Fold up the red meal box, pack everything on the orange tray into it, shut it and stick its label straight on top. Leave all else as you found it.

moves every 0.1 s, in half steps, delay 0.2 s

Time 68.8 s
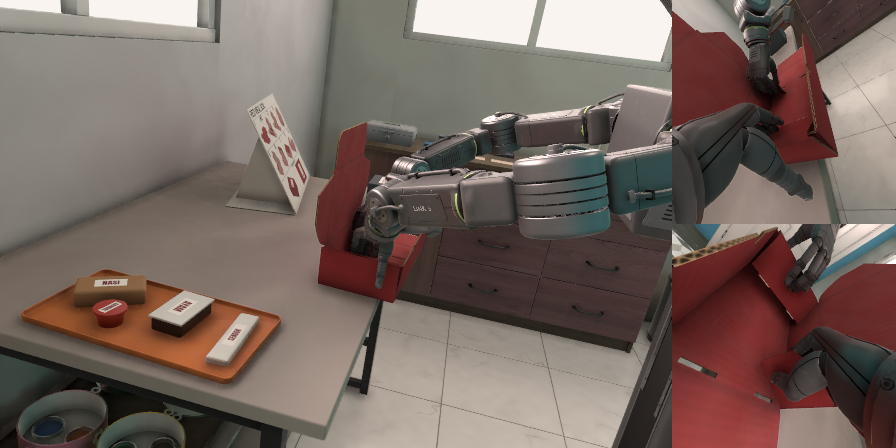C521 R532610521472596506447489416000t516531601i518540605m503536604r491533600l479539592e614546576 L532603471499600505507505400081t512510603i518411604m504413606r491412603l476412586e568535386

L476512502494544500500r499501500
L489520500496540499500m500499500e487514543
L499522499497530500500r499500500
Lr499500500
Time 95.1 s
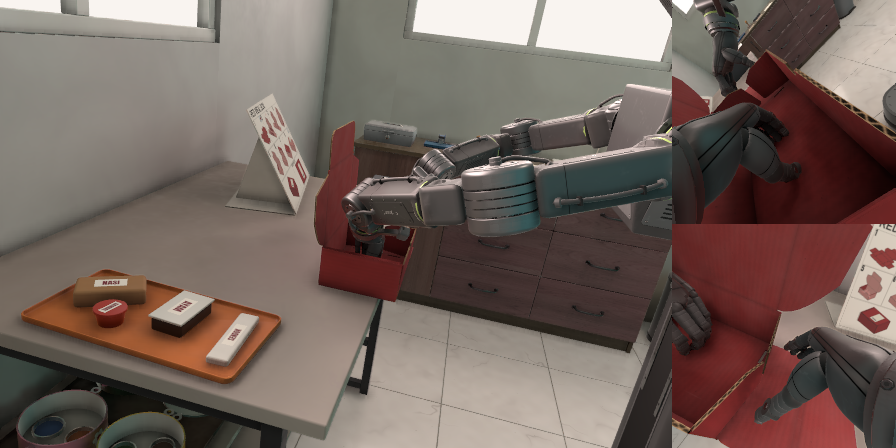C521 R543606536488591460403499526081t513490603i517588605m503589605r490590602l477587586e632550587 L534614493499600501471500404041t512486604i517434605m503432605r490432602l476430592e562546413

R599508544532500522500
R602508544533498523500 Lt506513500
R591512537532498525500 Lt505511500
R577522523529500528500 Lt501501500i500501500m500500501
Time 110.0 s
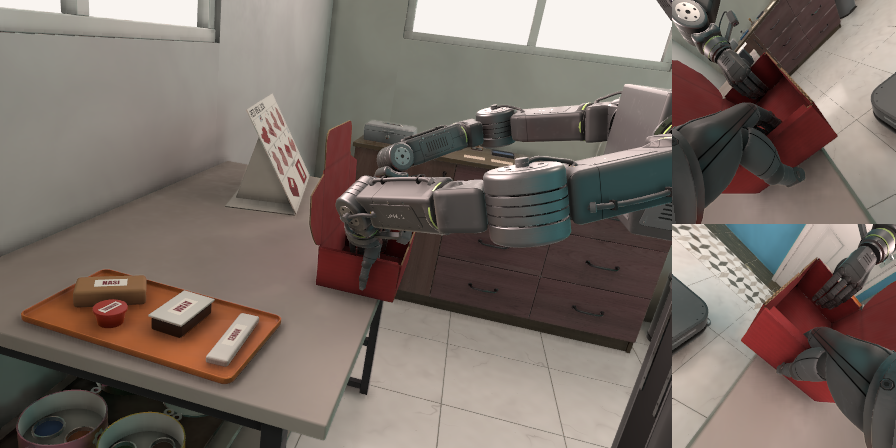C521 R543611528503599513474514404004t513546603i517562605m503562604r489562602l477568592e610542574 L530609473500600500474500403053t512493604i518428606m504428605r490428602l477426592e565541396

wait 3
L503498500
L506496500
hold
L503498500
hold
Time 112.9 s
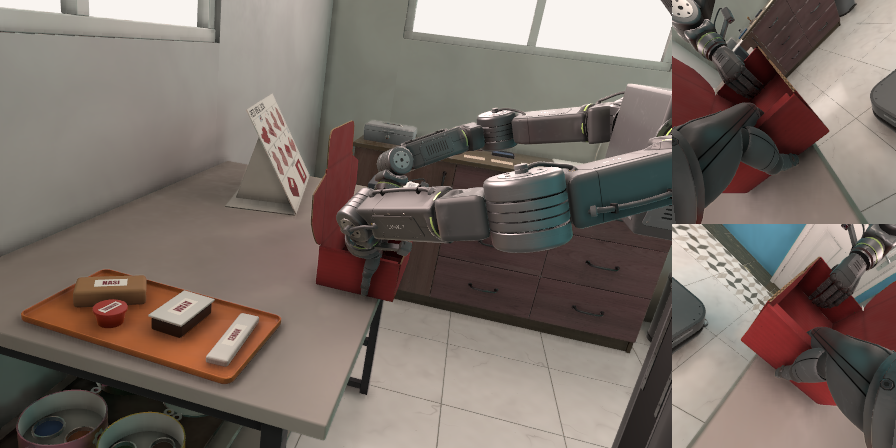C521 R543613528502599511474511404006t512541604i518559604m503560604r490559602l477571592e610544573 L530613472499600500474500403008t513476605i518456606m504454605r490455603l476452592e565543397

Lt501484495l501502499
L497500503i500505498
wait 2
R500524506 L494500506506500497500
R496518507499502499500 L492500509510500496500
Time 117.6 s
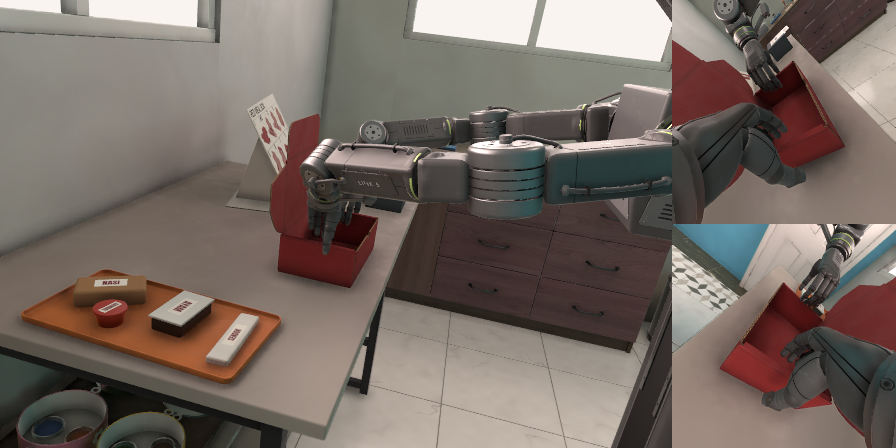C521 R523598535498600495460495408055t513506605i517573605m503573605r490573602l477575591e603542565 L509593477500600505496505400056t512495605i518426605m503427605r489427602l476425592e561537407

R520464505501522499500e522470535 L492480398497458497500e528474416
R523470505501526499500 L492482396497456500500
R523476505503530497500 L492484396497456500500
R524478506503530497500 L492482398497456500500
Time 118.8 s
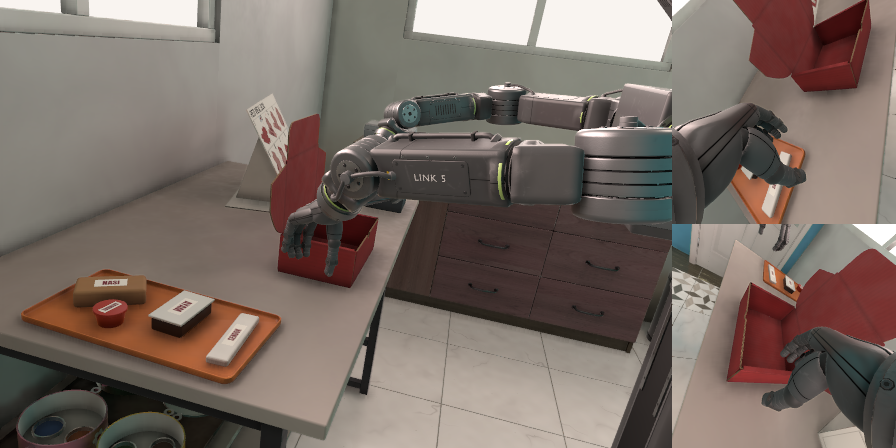C521 R532584538500600499427500431055t513506605i517573605m503573605r490573602l477573592e616529581 L504583431500600500560500420056t512495605i518426605m503427605r489427602l476425592e576524371

L501500501
hold
hold
L503498500
hold
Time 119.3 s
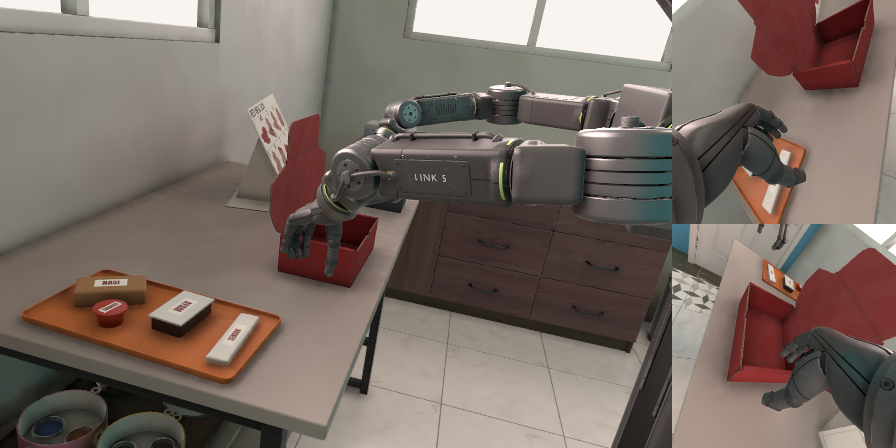C521 R532583538500600500427500432055t513506605i517573605m503573605r490573602l477573592e616528582 L504583431500600500561500421056t512495605i518426605m503427605r489427602l476425592e577524371

R504498501 L506496500
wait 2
R504498501
L503498500
hold
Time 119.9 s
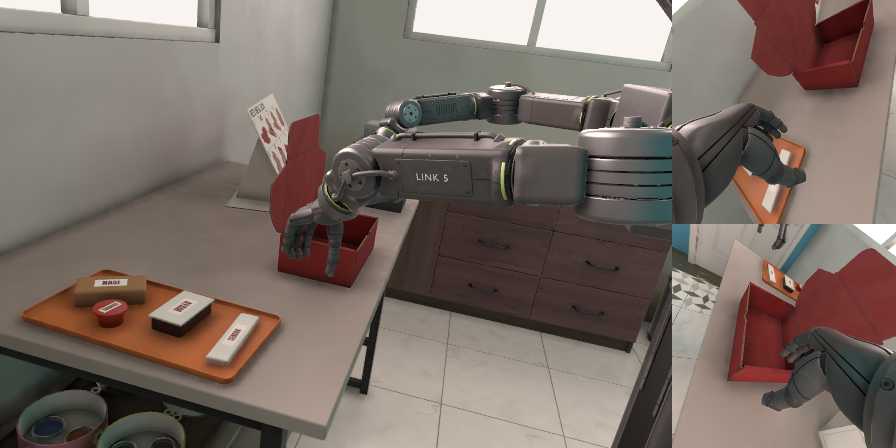C521 R532583538500600500427500432055t513506605i517573605m503573605r490573602l477573592e616528582 L504583431500600500561500421056t512495605i518426605m503427605r489427602l476425592e577524371

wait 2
Lt500503500i500497500m500498500r500503500
Lt500508500i501491500m501493500r500517494l502511501
Lt500513500i502488500m501488501r501535478l505532494
Lt500513499i502489499m502487500r502533462l506540474
Li501494499m501491500r500519462l503527460
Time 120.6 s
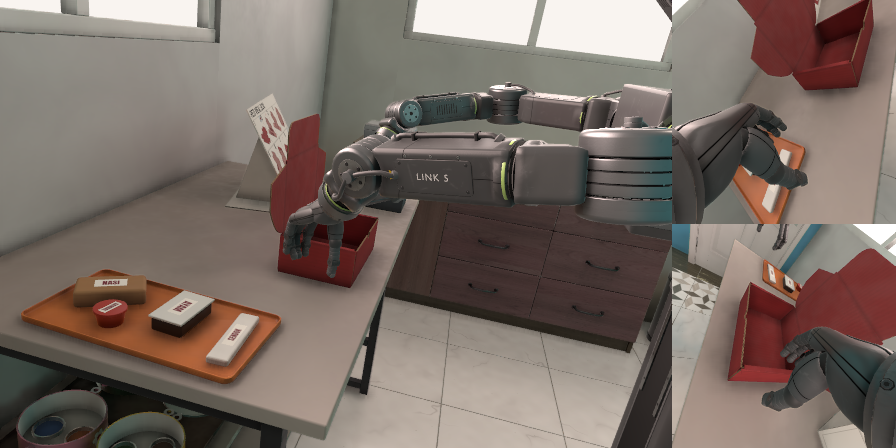C521 R532583538500600500427500432055t513506605i517573605m503573605r490573602l477573592e616528582 L504583431501600500561500421067t512500605i518420606m504422606r490439599l478433593e577524371

Lm501495499r501506479l501509469
Lr501501495l500499484
Lr500500497l501500496
Lr500499497l500500498 B501502498
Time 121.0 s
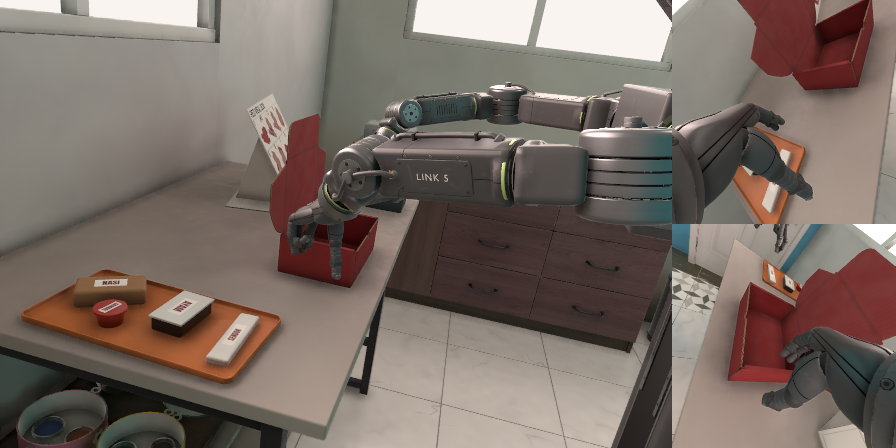C521 R532583538500600500427500432055t513506605i517573605m503573605r490573602l477573592e616528582 L504583431501600500561500421081t512510603i520411604m505411605r491466559l482468554e577524371

Ll500500498 B503509489
Lr500500499 B506520476
B511532462
B515542450
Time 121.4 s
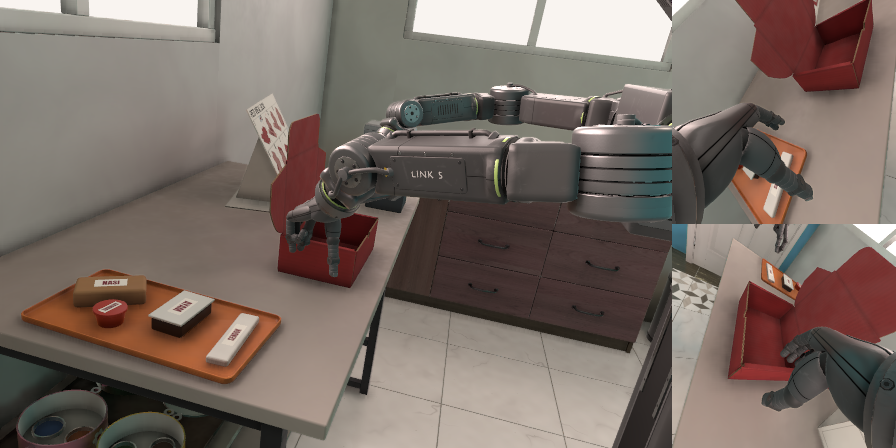C521 R533583540500600499426499433055t513506605i517573605m503573605r490573602l477573592e617528581 L502582433500600500559500419081t512511603i520411604m505410605r491466556l482467551e575524370

B518549440
B520554434
B522557430
B522558430
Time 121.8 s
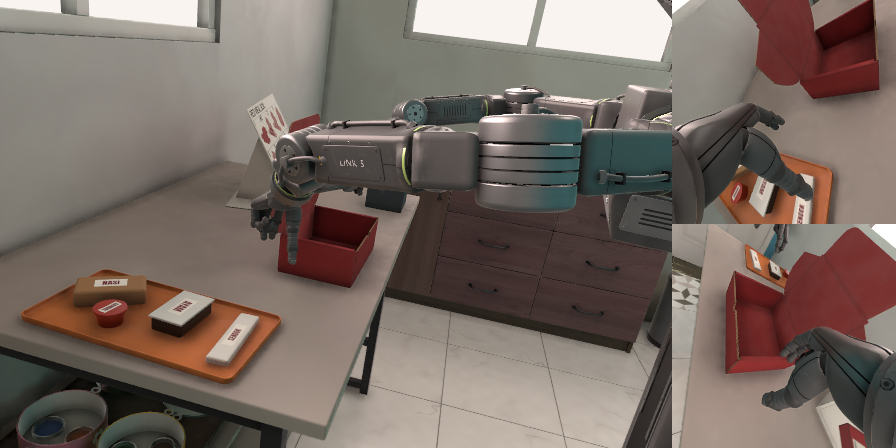C521 R533583544500600500416500446055t513506605i517573605m503573605r490573602l477573592e623528573 L486583443501600500545500411081t512511603i520411604m505410605r491466556l482467550e551524370

B521556432
B519551438
B516544446
B513535457
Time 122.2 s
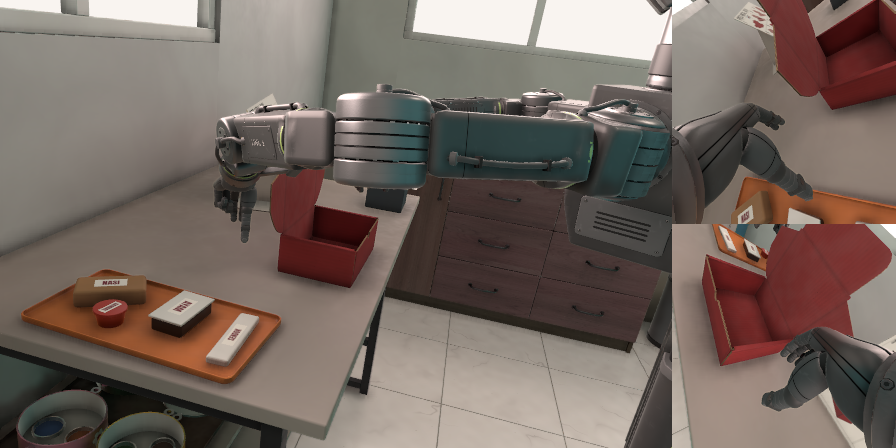C521 R536583549500600500406500465055t513506605i517573605m503573605r490573602l477573592e630528558 L468583461501600500526500403081t512511603i520411604m505410605r491466556l482467550e517524376

R507498501 B509525470
B504513484
hold
hold
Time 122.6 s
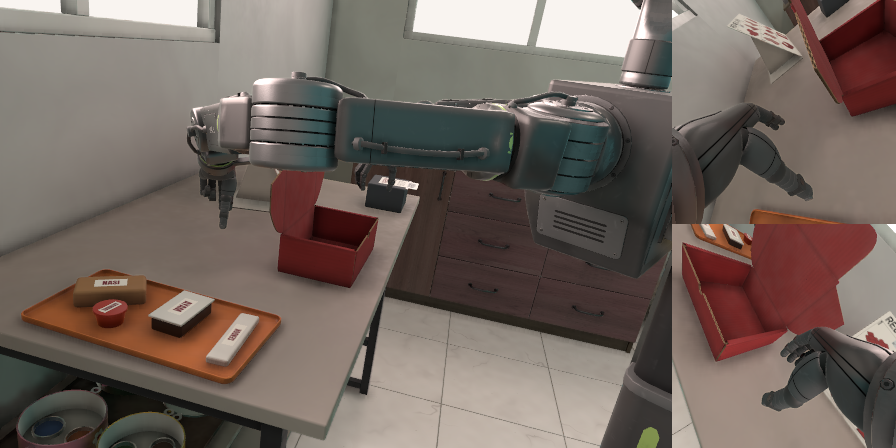C521 R537583552500600500403500476055t513506605i517573605m503573605r490573602l477573592e633528549 L460583472501600500514500401081t512511603i520411604m505410605r491466556l482467550e495524384

hold
hold
hold
hold
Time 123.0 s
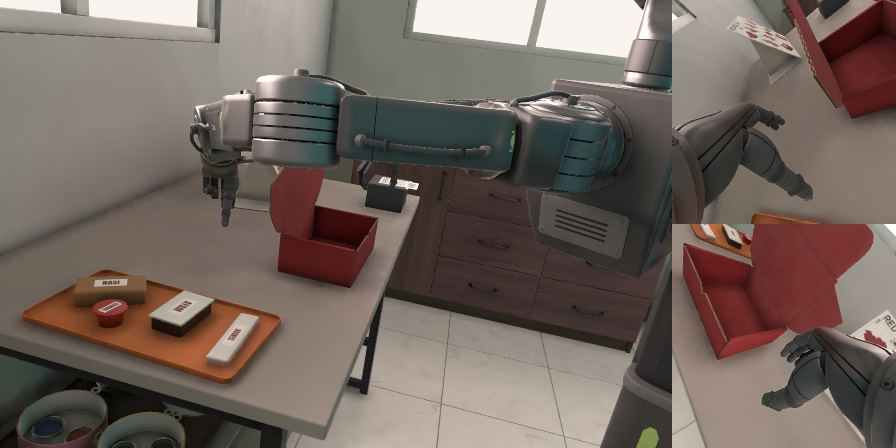C521 R539583552500600500403499477055t513506605i517573605m503573605r490573602l477573592e633528549 L461583473500600500514500401081t512511603i520411604m505410605r491466556l482467550e494524384

hold
hold
L504496487500492500500t500493501i500503501m500503500
L505496474500482500500t500491501i500505501m500505500
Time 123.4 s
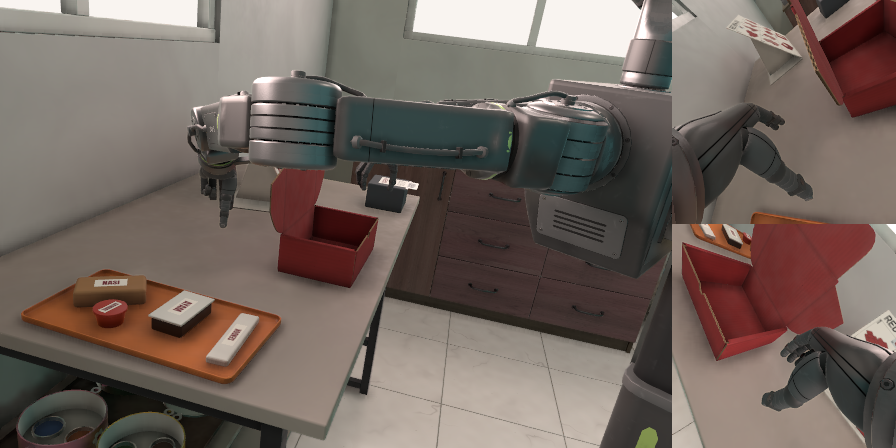C521 R538583552500600500403500477055t513506605i517573605m503573605r490573602l477573592e633528548 L461583472501600500514500401081t512511603i520411604m505410605r491466556l482467550e494524384

L505496460500470500500t500493501m500505500
L506496450500464500500i500504500m500505500
L506494448500460500500t500497500i501500500m500501500
L506494445501460501500t500492501i500502501m500503501r500500499l500500499
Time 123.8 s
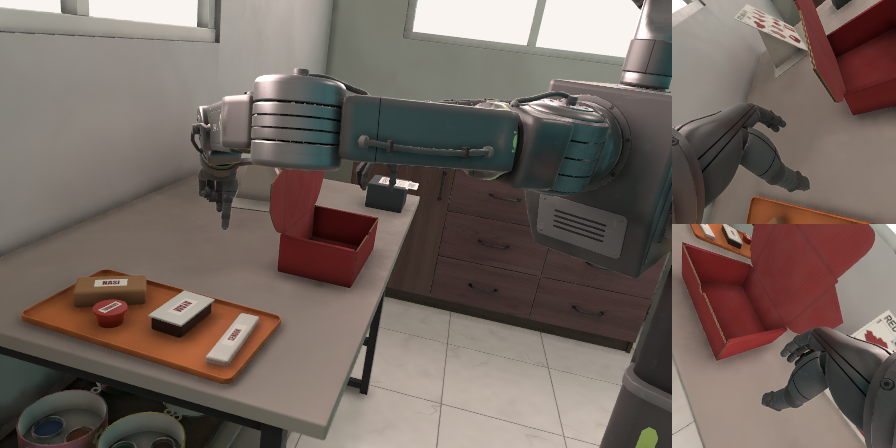C521 R538583552500600500403500477055t513506605i517573605m503573605r490573602l477573592e633528548 L461583468501600500525500403074t513502604i520416606m505415605r491466556l482467550e495523380

L506494445500460503500t500499500i500501500m500501500l501500500
L507494446500460500500t500503500i500502500m500503500
L506494453500464500500i500501499
L505496460500470500500m500501500
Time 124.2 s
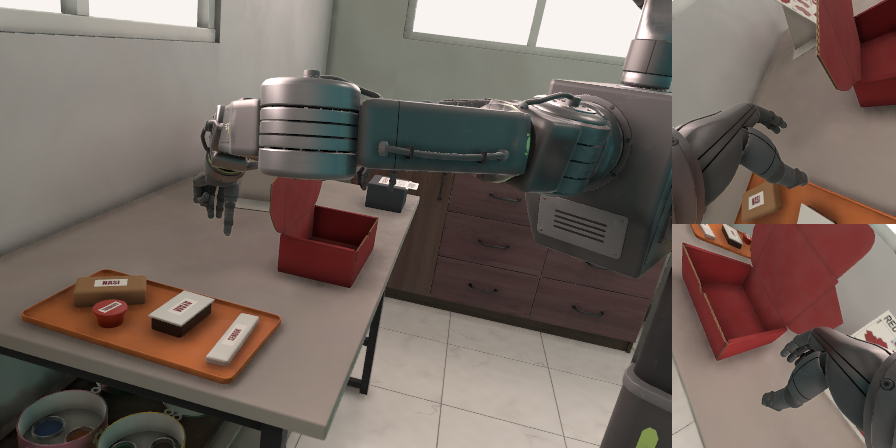C521 R538583552500600500403500477055t513506605i517573605m503573605r490573602l477573592e633528548 L461582458500600500548501412068t513498605i520419606m505418605r491466555l482467550e498523370

L502496474500480500500
L504498487
hold
hold
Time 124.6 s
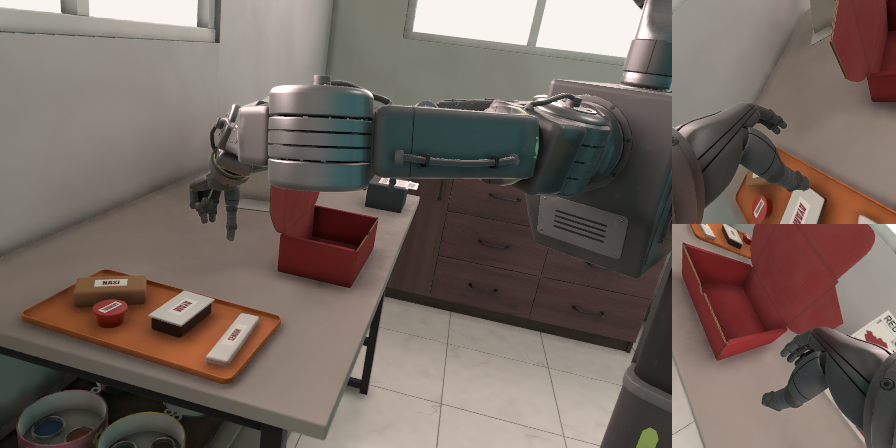C521 R538583552500600500403500477055t513506605i517573605m503573605r490573602l477573592e633528548 L462581452500600501562501421070t512502605i520419605m505419605r491466555l483467550e501523364

hold
L498504487500492500500t500506500i500494500m500494500
L492510476500482500500t500508499i500492499m500491500
L489518462500472500500i500494499
L486522456500466500500
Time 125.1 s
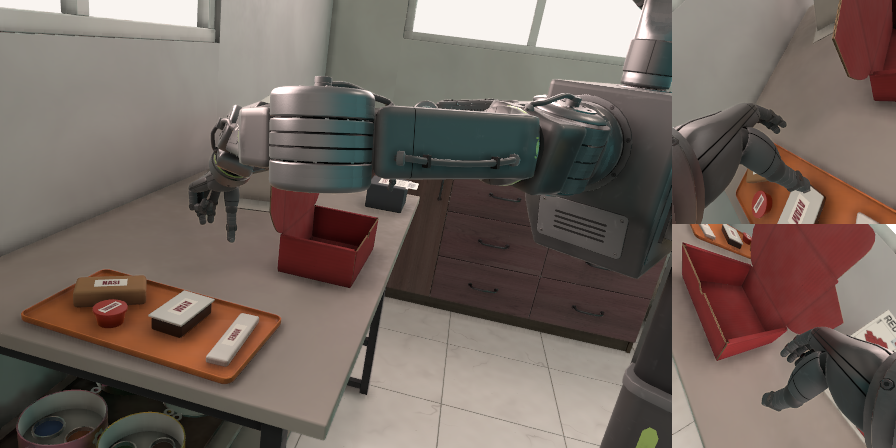C521 R538583552500600500403500477055t513506605i517573605m503573605r490573602l477573592e633528548 L462582451500600501564500423078t512506605i520415605m505416606r491466555l483467550e501523363

L483524451499462501500
L483526448499460501500
L483526448500458500500
L483526448500458500500
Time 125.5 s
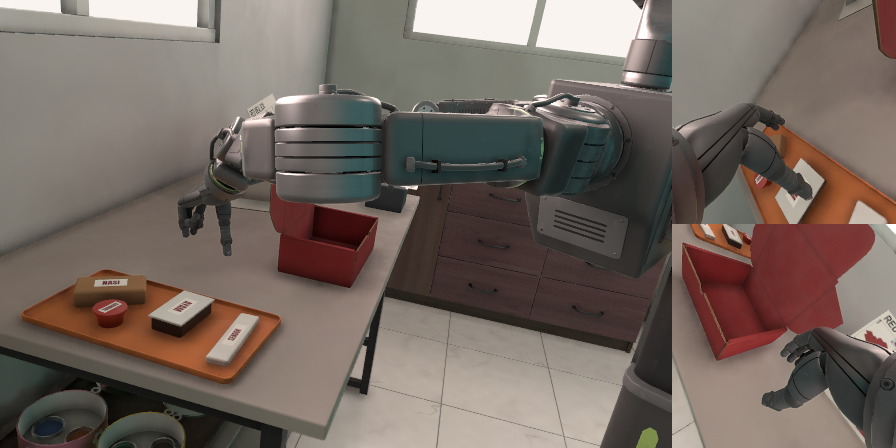C521 R538583552500600500403500477055t513506605i517573605m503573605r490573602l477573592e633528548 L459586444500600500578500438081t512510603i520411604m505411605r491466555l483467550e503525360

L485530452500462500500
L486534456499466501500
L491540466499474501500
L494540478500484500500
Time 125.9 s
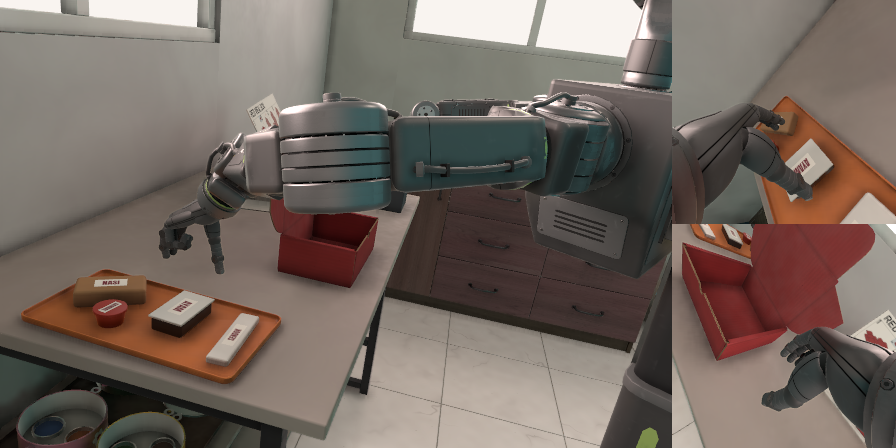C521 R538583552500600500403500477055t513506605i517573605m503573605r490573602l477573592e633528548 L455591435500600500591500459081t512510603i520411604m505411605r491466555l483467550e505526357

L497528489500492500500
hold
hold
hold
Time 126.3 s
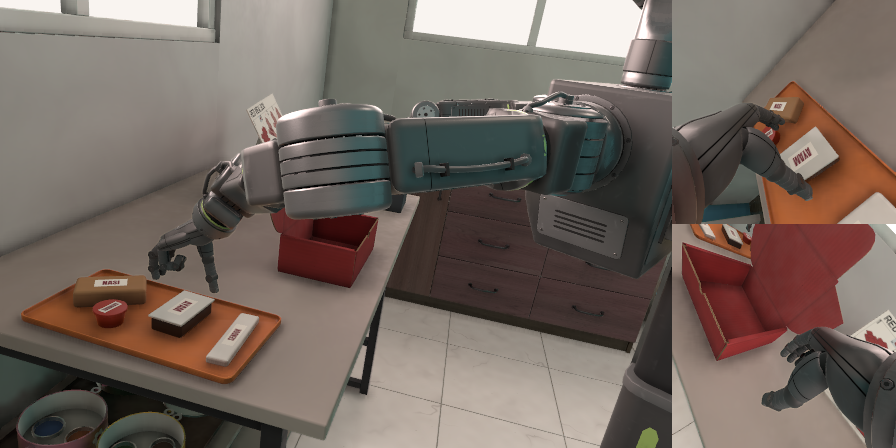C521 R538583552500600500403500477055t513506605i517573605m503573605r490573602l477573592e633528548 L454597431500600500595500468081t512510603i520411604m505411605r491466555l483467550e505527358

L504498498
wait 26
L501514501
L500530500
L500548500e485506524
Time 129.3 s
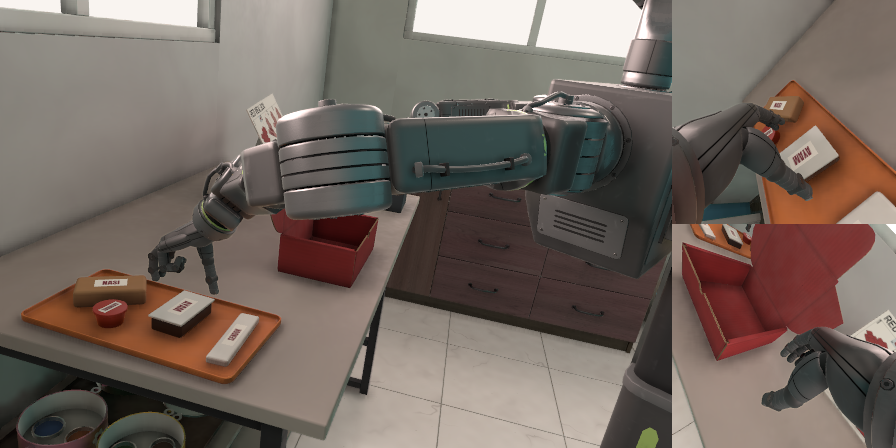C521 R538583552500600500403500477055t513506605i517573605m503573605r490573602l477573592e633528548 L454598431500600500595500468081t512510603i520411604m505411605r491466555l483467550e505527358

L500556500e484506529
L500554500
L500546500
L501530499
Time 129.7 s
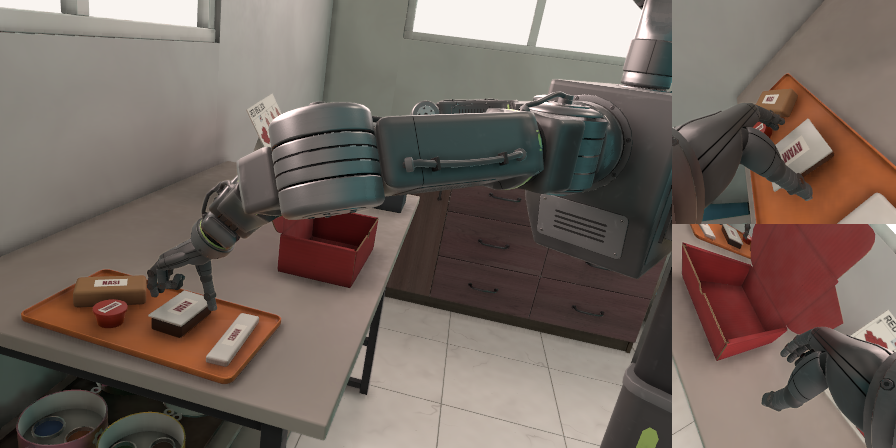C521 R538583552500600500403500477055t513506605i517573605m503573605r490573602l477573592e633528548 L454606431500600500595500468081t512510603i520411604m505411605r491466555l483467550e503528360

hold
hold
hold
hold
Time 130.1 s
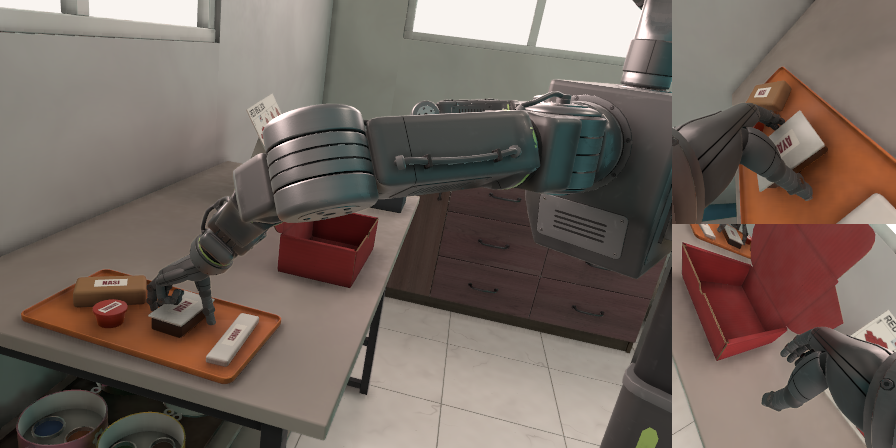C521 R538583552500600500403500477055t513506605i517573605m503573605r490573602l477573592e633528548 L453612431500600500595500468081t512510603i520411604m505411605r491466555l483467550e502529363

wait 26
Lt500493501i500506501m500503500
Lt500487501i500511501m500509500
Lt500486501i500513501m500512500
Lt500488500i500511500m500512500
Lt500489500i500511500m500512500
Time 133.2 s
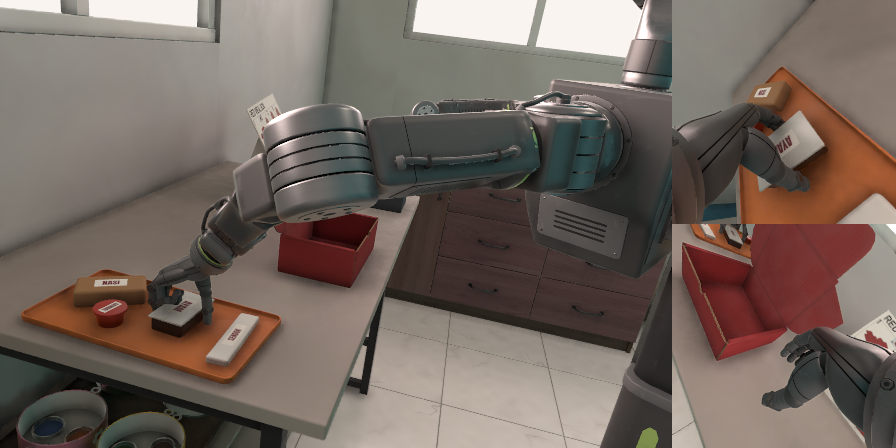C521 R538583552500600500403500477055t513506605i517573605m503573605r490573602l477573592e633528548 L453612431500600500595500468070t512501605i520420606m505417605r491466555l483467550e502529363

Lt500494500i500509500m500512500
Lt500497500i500499500m500499500
Lt501491500i499500500m500499500l500500499
Lt501486499i499502500m500501499r500500497l500500498
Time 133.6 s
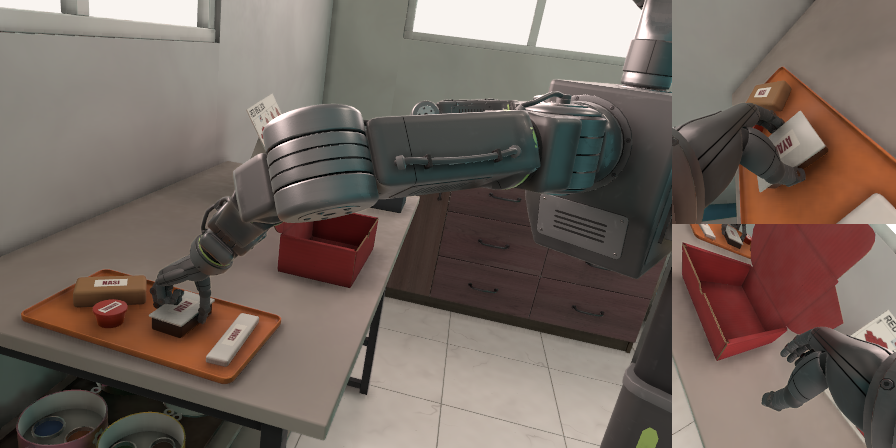C521 R538583552500600500403500477055t513506605i517573605m503573605r490573602l477573592e633528548 L453612431500600500595500468052t512494605i520429606m505429606r491466555l483467550e502529363

Lt501487499i500506500m500505499
L500494500i500508500m500506499l501500498
L503476500r500500498l501500498
L504456501r500500498
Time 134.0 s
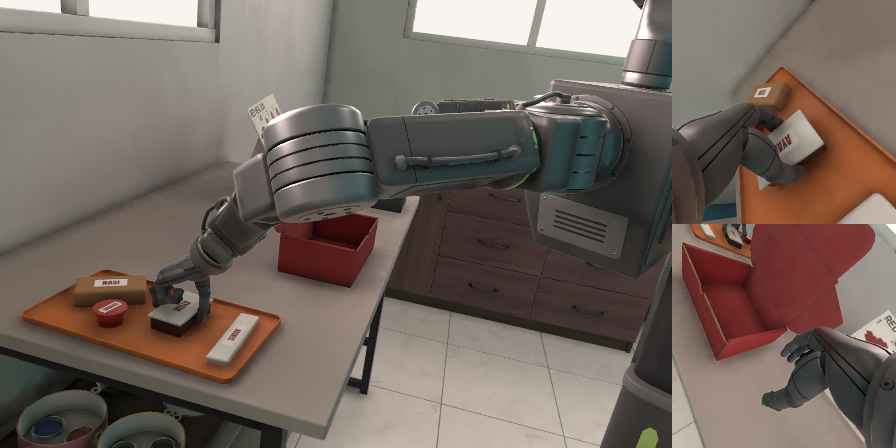C521 R538583552500600500403500477055t513506605i517573605m503573605r490573602l477573592e633528548 L453612431500600500595500468051t513490605i520427606m505427605r491466553l482467548e502529363

L511434503500502500500r500500498l500500498
L523420508500508500500
L544420514500518500500t500488499r500500498l500500498
L567432522500526500500
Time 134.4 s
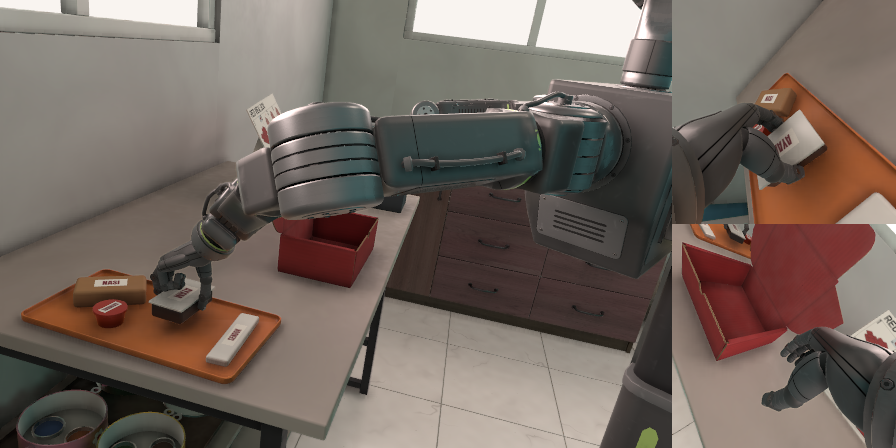C521 R538583552500600500403500477055t513506605i517573605m503573605r490573602l477573592e633528548 L454604431500600500594500467051t513490605i520427606m505427605r492466551l482467546e503528361

L590448533500536500500
L606460540500542500500r500499498l500499499
L614466542500546500500
L616470544500546500500
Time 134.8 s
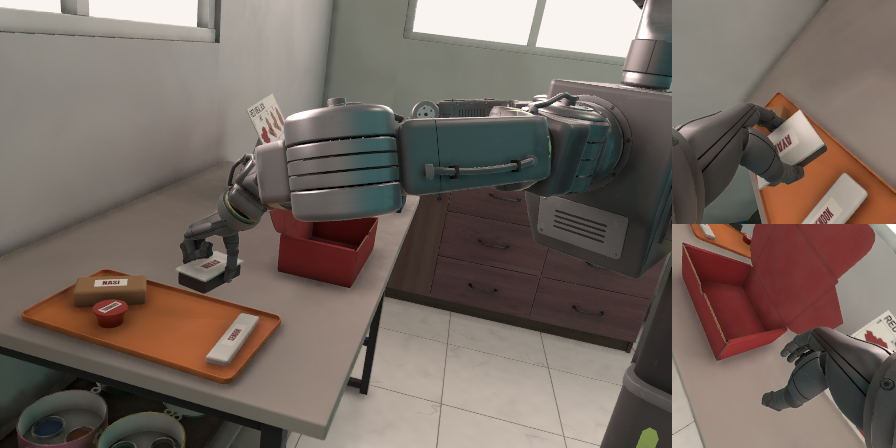C521 R538583552500600500403500477055t513506605i517573605m503573605r490573602l477573592e633528548 L466593436500600500588500452051t512490605i520427606m505427605r492466549l482467544e506526355

L613472549500546500500
L603478560499546499500
L587484574500548497500e466490550
L569490590500548497500e455488570
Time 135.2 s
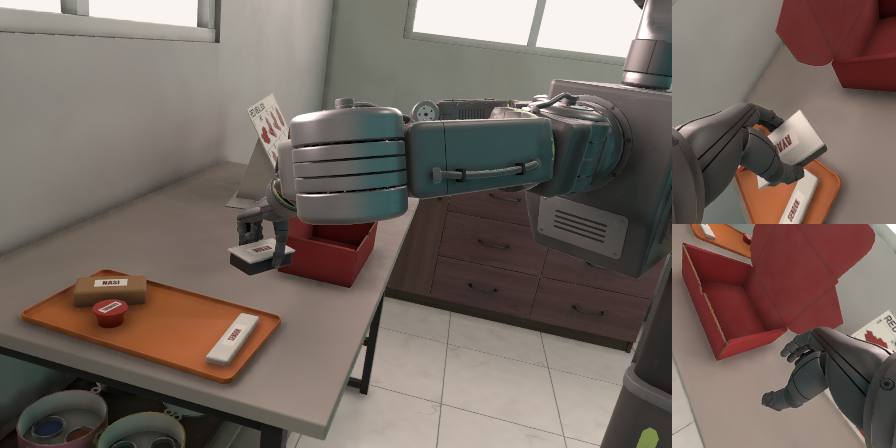C521 R538583552500600500403500477055t513506605i517573605m503573605r490573602l477573592e633528548 L485588444499600500572501430051t512490605i520427606m505427605r492466548l482466544e508526353

L555494605501548499500e449486592
L545498615500546500500e450488607
L540498621500546500500e455484617
L537500621500546500500e464486625
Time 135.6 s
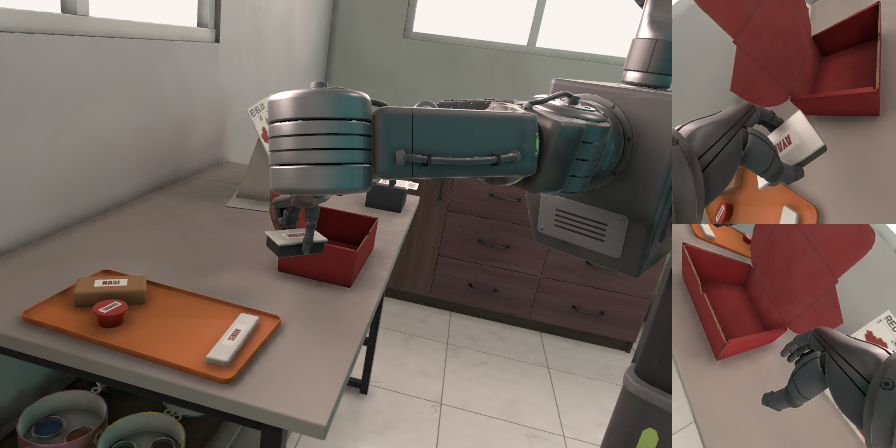C521 R538583552500600500403500477055t513506605i517573605m503573605r490573602l477573592e633528548 L496586459500600500549500413051t512490605i520427606m505427605r492466548l482466544e501525364

L537500621503546500500e472486620
L537500621503546500500
L536498622503546500500
L536500622503546500500
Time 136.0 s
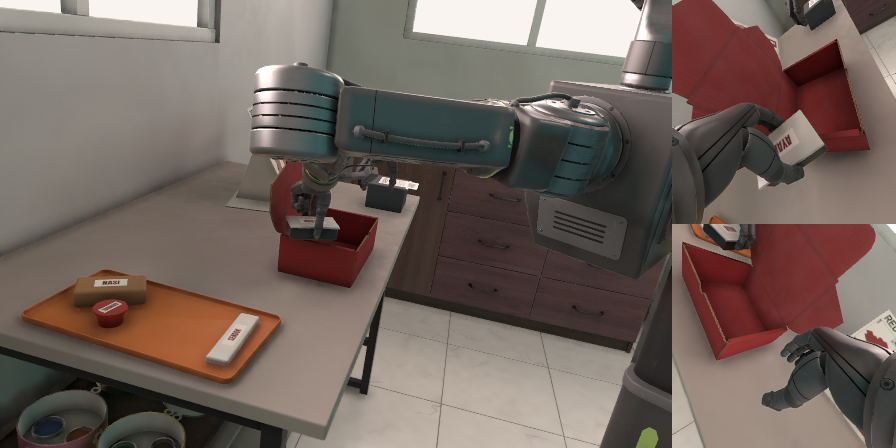C521 R538583552500600500403500477055t513506605i517573605m503573605r490573602l477573592e633529548 L502587480500600499524499403051t512490605i520427606m505427605r492466548l482466544e494522384

L536500622503546500500
L537502621503544500500
L534508612501542501500
L529518600501538501500
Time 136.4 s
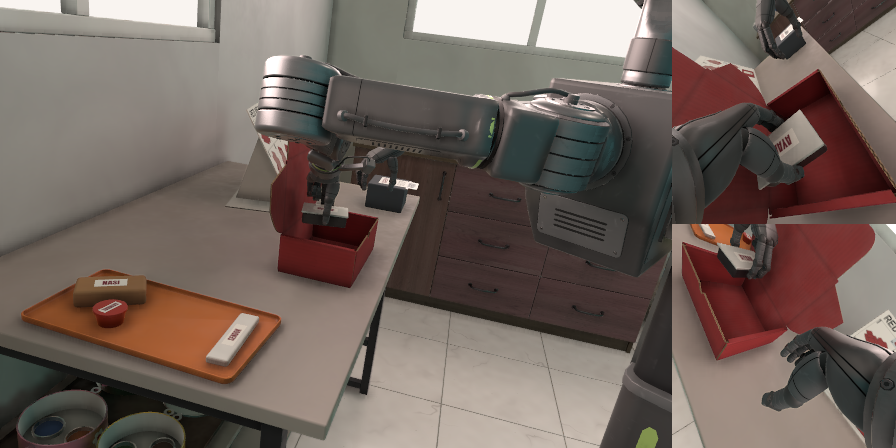C521 R538583552500600500403500477055t513506605i517573605m503573605r490573602l477573592e633528548 L508587501500600499496499400051t512490605i520427606m505427605r492466548l482466544e493521405

L523538574503528500500t502488499r500499499l500499499e525540581
L517558549503518500500e523546563
L508576524e518552542
L503584508e515554525
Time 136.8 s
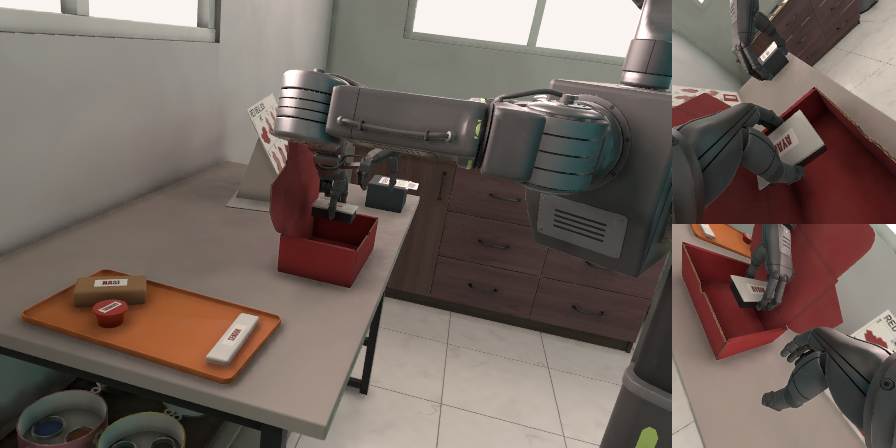C521 R538584552500600500403500477055t513506605i517573605m503573605r490573602l477573592e633528548 L513592518500600499475499403051t513490605i520427606m505427605r492465547l482465543e497525423

L500582500e513552518
L501570499e513544518
L501552499500500500500
L503536497
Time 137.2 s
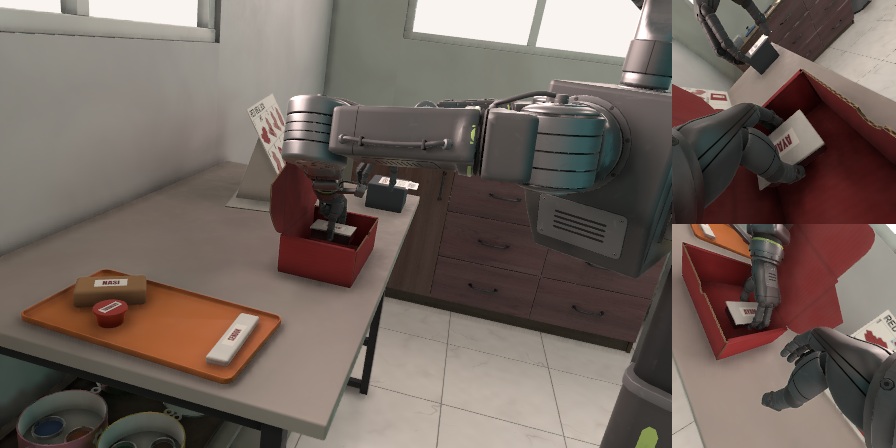C521 R538583552500600500403500477055t513506605i517573605m503573605r490573602l477573592e633528549 L513606520500600500473500404051t513490605i520427606m505427605r492465547l482465543e500534429

L501518496
L500506497
hold
hold
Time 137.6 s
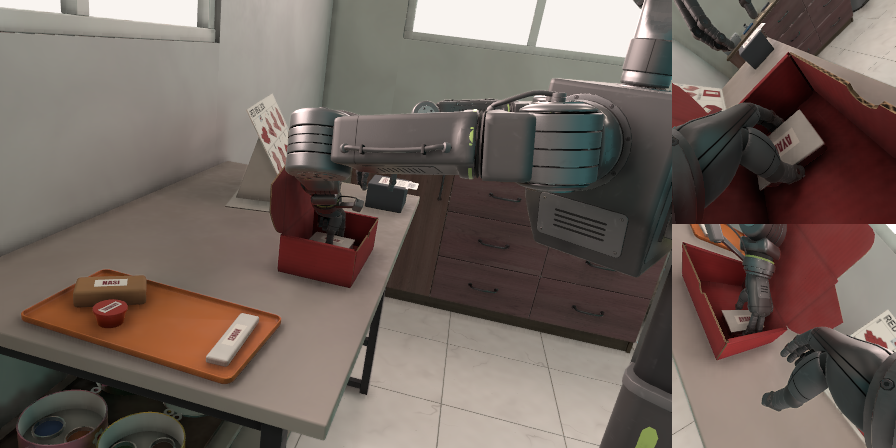C521 R538583552500600500403500477055t513506605i517573605m503573605r490573602l477573592e633528548 L513612520500600500473500404051t513490605i520427606m505427605r492465547l482465543e501538430

hold
Lt500492499i499505500m500504500r500499500
L503496497t500498500i500502500m500501500r500499500
Lt500501500i500499500m500499500r500501500
L501490499t500501500i500498500m500498500r500501500
L501468499t500501500i500498500m500498500
L501442499t500502500i500497500m500497500
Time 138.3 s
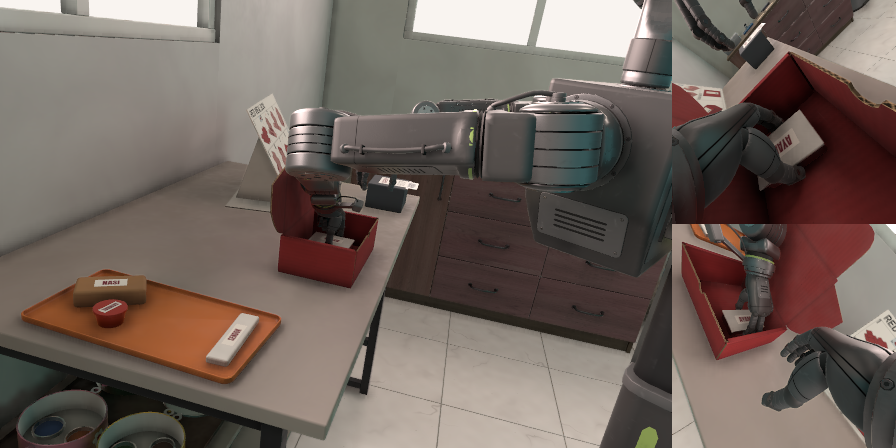C521 R538583552500600500403500477055t513506605i517573605m503573605r490573602l477573592e633528548 L513612520500600500473500404053t513492605i520427606m505426605r492464547l482465543e501538430

L501418496t500508500i500494500m500494500r500500501l500500501
L500404489500498500500t500514500i500491500m500489500r500499504l500501503e485444481
L494410469500492500500t500511500i500492500m500492500r500501504l500502505e481440462
L489426448500484500500i500497500m500497500l500501503e476444447
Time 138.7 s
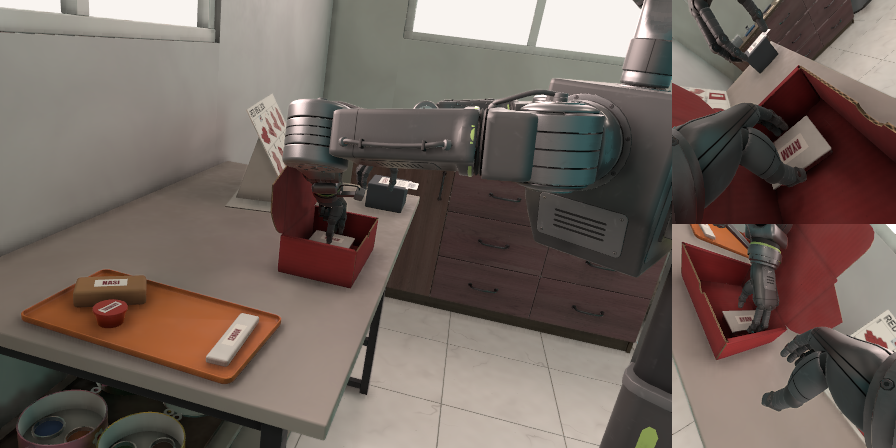C521 R538583552500600499403500477055t513506605i517573605m503573605r490573602l477573592e633528548 L513604520500600500473500404061t513495605i520422606m506422605r492465547l482465543e500534429

L480450420500476500500r500502503e475452421
L473470397500468500500i500501500l501500501
L470484381499462499500r500500504l501501503
L468490373499460499500
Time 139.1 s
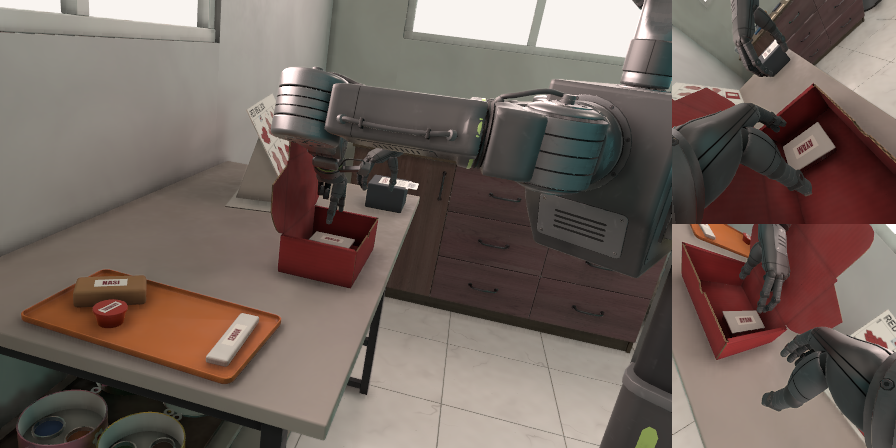C521 R538583552500600499403500477055t513506605i517573605m503573605r490573602l477573592e633528548 L511590513499600500481500402079t513506605i520415606m506415605r492466552l481467547e496524420

L467494372499458499500r500500501
L466494371500458500500r500500501
L466496371500458500500
L466494371499458499500e524508373
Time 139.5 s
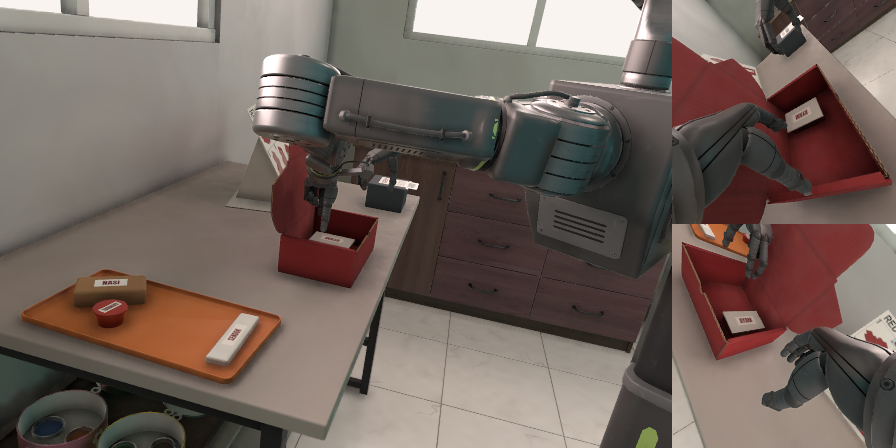C521 R538583552500600499403500477055t513506605i517573605m503573605r490573602l477573592e633528549 L506588492500600500504500400077t513506605i520419607m506415605r492467555l482468550e493521399

L466494371499460499500e532508376
L467496372499460499500
L461496375499458501500
L455498382497458500500
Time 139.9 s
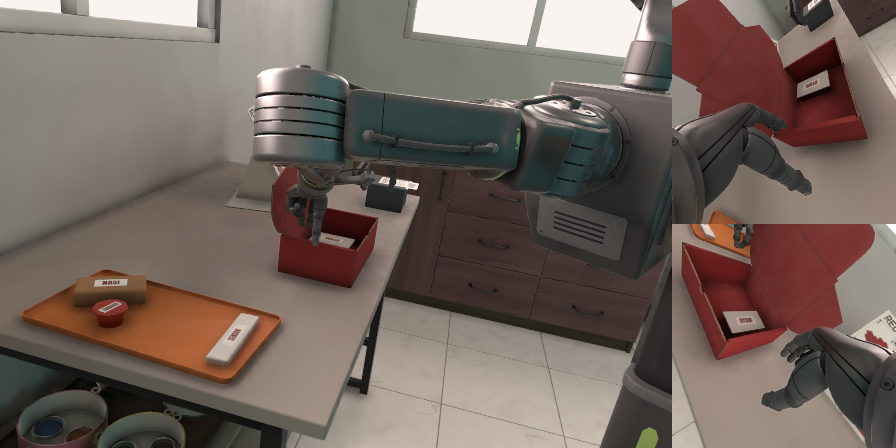C521 R538583552500600499403500477055t513506605i517573605m503573605r490573602l477573592e633529548 L499587470500600501528501404077t513506605i520419607m506415605r492467556l482468550e497522375

L439500398497458500500
L423504413497458500500
L402506432499458501500
L388508446499458501500
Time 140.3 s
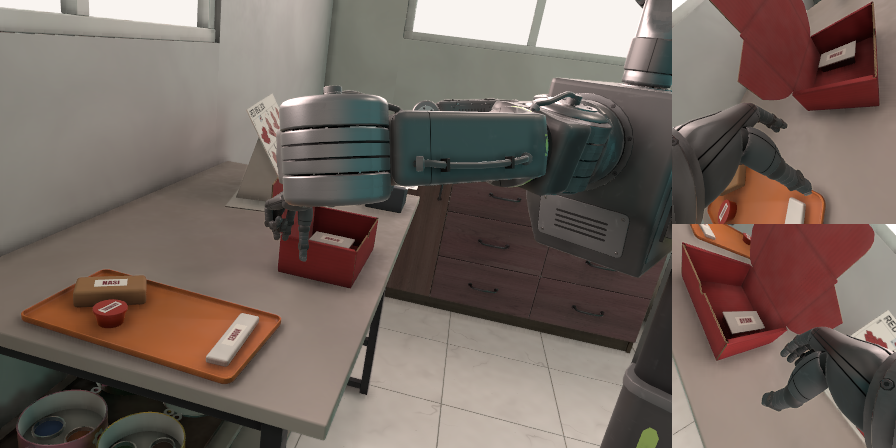C521 R538583552500600500403500477055t513506605i517573605m503573605r490573602l477573592e633528548 L491586450500600501551501414077t513506605i520419607m506415605r492467556l482468550e506525356

L380510455500458500500
L377510458500458500500
L376508459499458501500
L377508461499458501500
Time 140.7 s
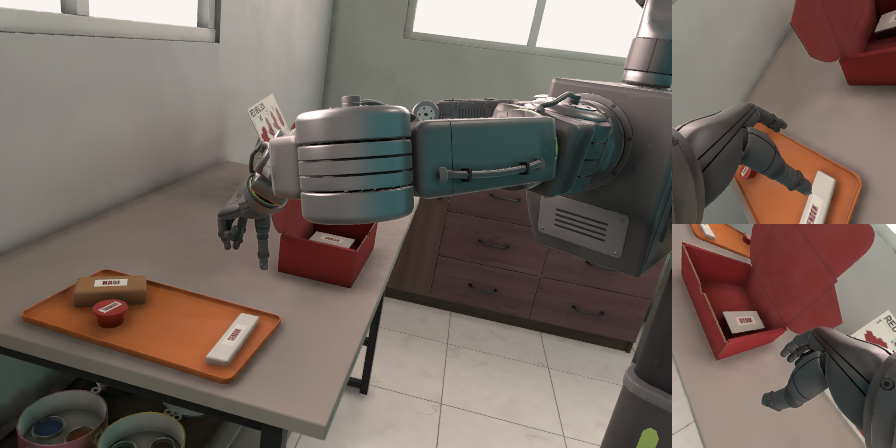C521 R538583552500600500403500477055t513506605i517573605m503573605r490573602l477573592e633528548 L473588440500600500571500429077t513506605i520419607m506415605r492467556l482468550e509525352

L377510461499460501500
Re496502502 L376510462499460501500e470494546
L385514465500462503500e470494552
L396518467500464503500
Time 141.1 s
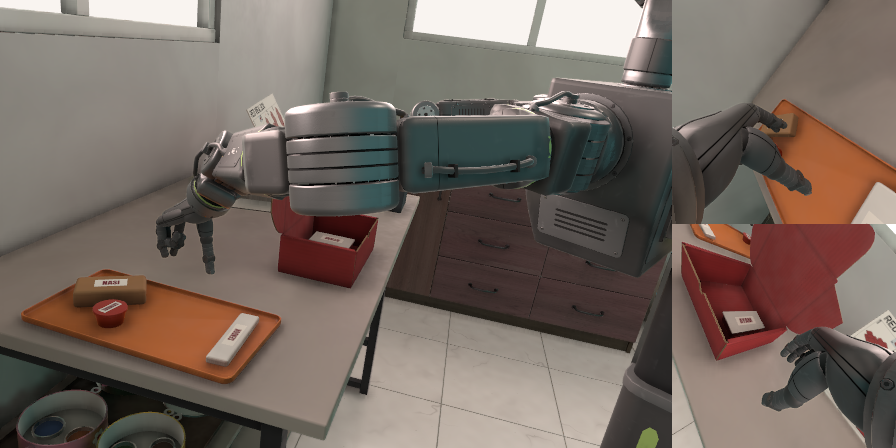C521 R538583552500600500403500477055t513506605i517573605m503573605r490573602l477573592e633528548 L451590433501600500586499449077t513506605i520419607m506415605r492467556l482468550e506525356

L420526474500472503500
L446532482499480501500
L470524491
hold
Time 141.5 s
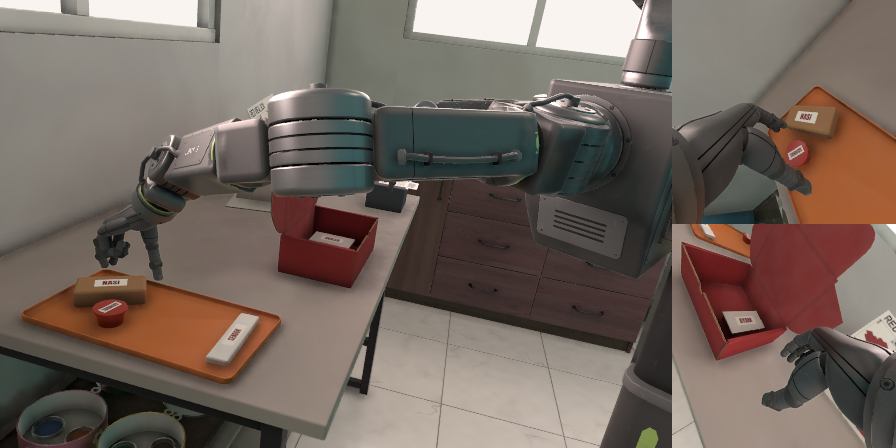C521 R538583552500600500403500477055t513506605i517573605m503573605r490573602l477573592e633528548 L433593427501600501595499468077t513506605i520418607m506415605r492467556l482468550e501525364

hold
L503500500
hold
hold
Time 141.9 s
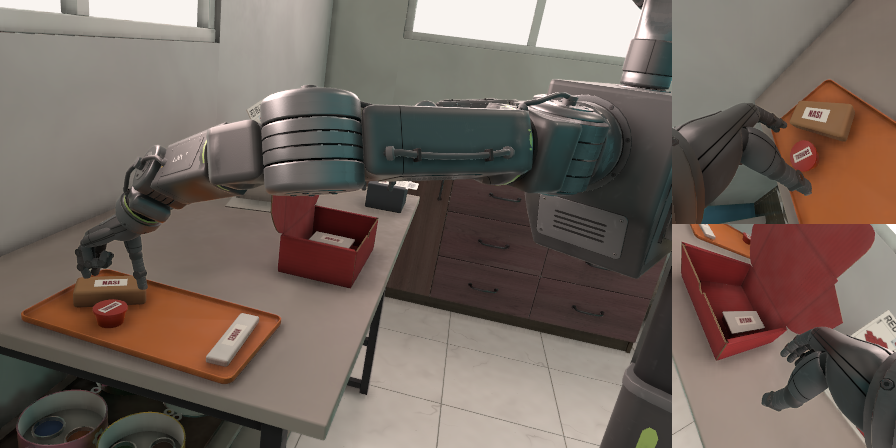C521 R538583552500600500403500477055t513506605i517573605m503573605r490573602l477573592e633528548 L429596426500600500596500472077t513506605i520418607m506415605r492467556l482468550e500526367

hold
L501512501
L501530501
L499546501
L499556501
